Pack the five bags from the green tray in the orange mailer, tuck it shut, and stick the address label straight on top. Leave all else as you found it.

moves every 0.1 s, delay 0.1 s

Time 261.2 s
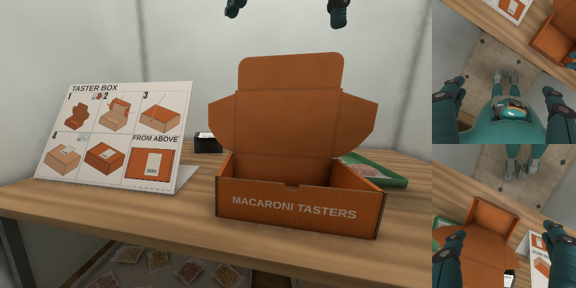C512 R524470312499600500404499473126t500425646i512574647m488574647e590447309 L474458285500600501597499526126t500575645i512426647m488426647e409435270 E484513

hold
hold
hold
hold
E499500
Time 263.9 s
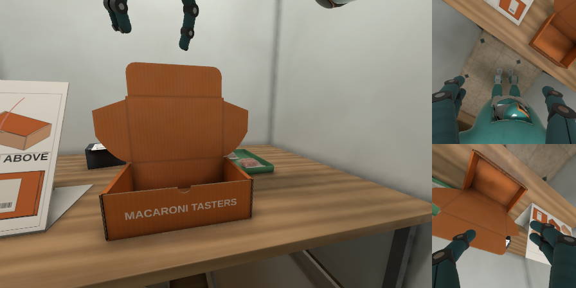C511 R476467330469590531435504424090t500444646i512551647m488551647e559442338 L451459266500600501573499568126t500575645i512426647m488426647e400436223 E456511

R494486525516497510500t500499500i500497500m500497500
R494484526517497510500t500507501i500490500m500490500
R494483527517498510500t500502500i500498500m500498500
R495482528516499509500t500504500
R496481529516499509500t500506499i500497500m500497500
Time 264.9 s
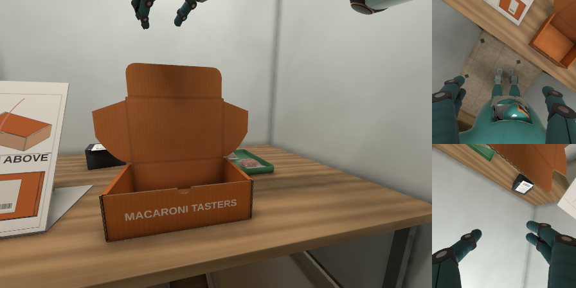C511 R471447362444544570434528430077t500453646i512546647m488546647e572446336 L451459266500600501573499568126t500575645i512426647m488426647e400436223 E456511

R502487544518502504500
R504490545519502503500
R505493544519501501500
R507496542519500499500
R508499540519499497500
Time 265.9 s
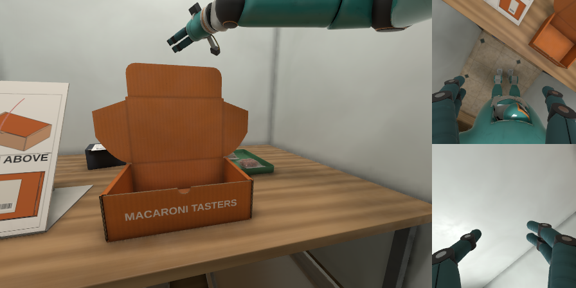C511 R475442405440490579440571463077t500452646i512547647m488547647e581455335 L451459266500600501573499568126t500575645i512426647m488426647e400436223 E456511

R501518513513494488500
R499521509512493488500
R498522506511492487500
R498523504510492486500
R497525501509491486500
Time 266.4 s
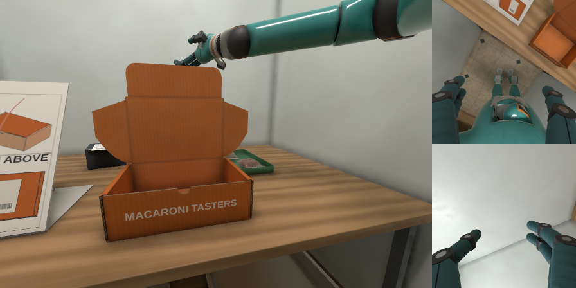C511 R475452411427489568463590475077t500452646i512547647m488547647e583458335 L451459266500600501573499568126t500575645i512426647m488426647e400436223 E456511

R496527498508490485500
R497527496507491485500
R497527495506491485500
R496528493505490485500
R497528492505490485500
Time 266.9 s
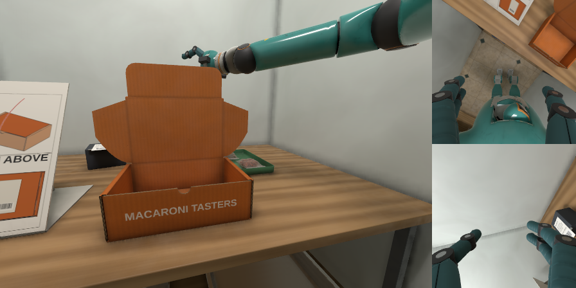C511 R473466409416501554491598484077t500452646i512547647m488547647e583462336 L451459266500600501573499568126t500575645i512426647m488426647e400436223 E456511

R498528490505490485500
R499528490505491484500e499504501 Le500500500
R499528490504491484500e497502502
R501528490503491484500
R502526490503491483500
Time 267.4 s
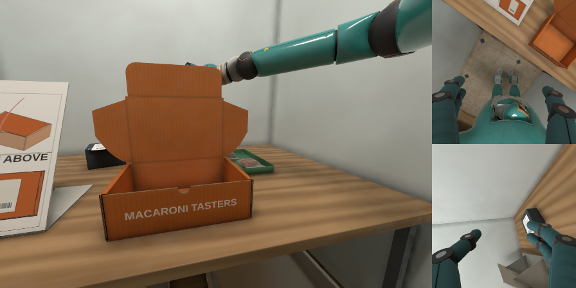C511 R471482404411522540522597494077t500452646i512547647m488547647e583464336 L451459266500600501573499568126t500575645i512426647m488426647e400436223 E456511

R504526491503492483500
R505525491503492483500
R507525491503493482500
R509524493504493482500
R510522495504494483500
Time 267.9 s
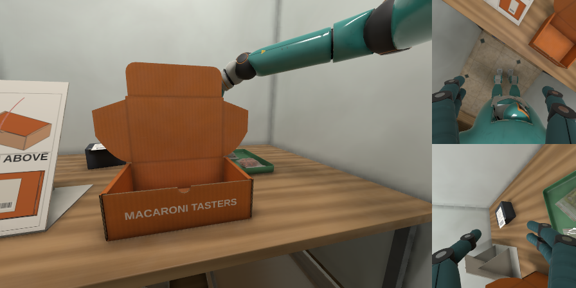C511 R474497399417549529552585506077t500452646i512547647m488547647e581462337 L451459266500600501573499568126t500575645i512426647m488426647e400436223 E456511

R511520496504495482500
R513517497504496482500
R515515499505496482500
R517513502505497482500
R518510504506498482500
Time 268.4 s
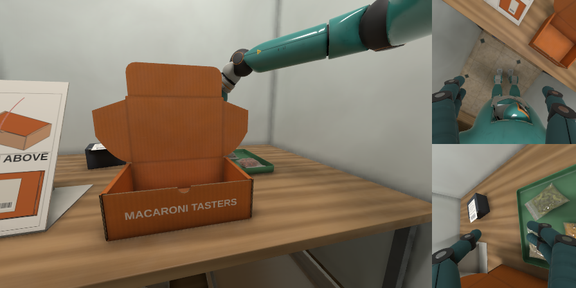C511 R481508397435571527576562518077t500452646i512547647m488547647e579461338 L451459266500600501573499568126t500575645i512426647m488426647e400436223 E456511

R519506505507499482500
R520503507507500482500
R521500509507501483500
R521497511508502483500
R522494512509502483500
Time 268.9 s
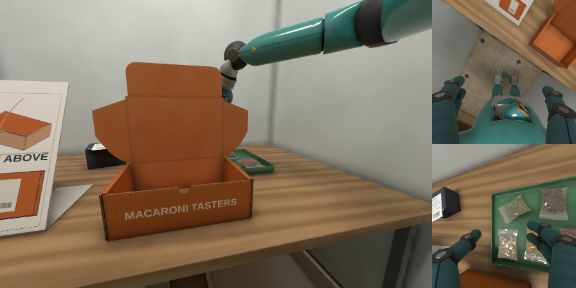C511 R493511401464586538593528525077t500452646i512547647m488547647e576459338 L451459266500600501573499568126t500575645i512426647m488426647e400436223 E456511

R521492512509502485500
R513494507506502491500
R504497502
hold
hold
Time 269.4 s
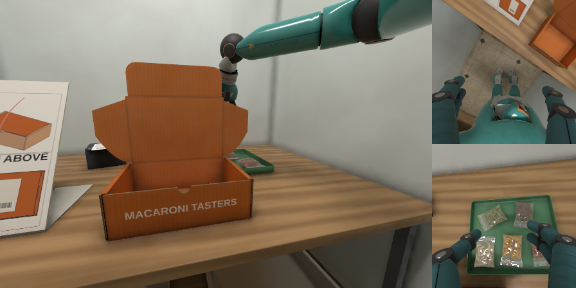C511 R501509405481586548597508524077t500452646i512547647m488547647e576458338 L451459266500600501573499568126t500575645i512426647m488426647e400436223 E456511

hold
hold
hold
R500501500
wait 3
R502512495495501498500t500502500i500499500m500499500
R505525490491503496500t500506500i500496500m500496500
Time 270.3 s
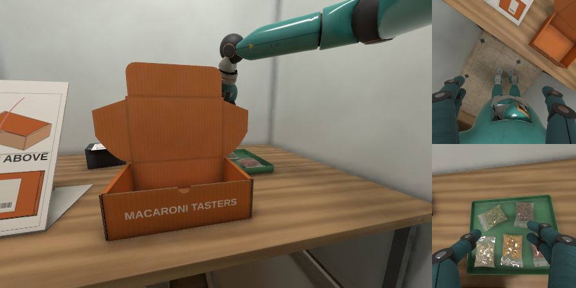C511 R501509405481586547597508524077t500452646i512547647m488547647e576458338 L451459266500600501573499568126t500575645i512426647m488426647e400436223 E456511

R506534488487504495500t500502500i500499500m500499500
R508538486485505494500t500504500i500497500m500497500
R508540485485505494500t500498500i500501500m500501500e486511506
R507539487486504494500e486511505
R505533491490503496500i500501500m500501500
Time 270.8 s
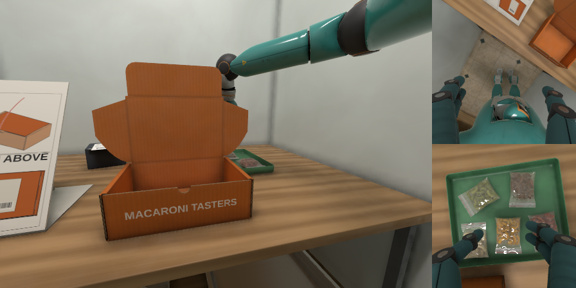C511 R504527398492596526599504515071t500456646i512544647m488544647e570463341 L451459266500600501573499568126t500575645i512426647m488426647e400436223 E456511

R503528494495502498500
R501524497498501499500
R501521499
R501513500
hold
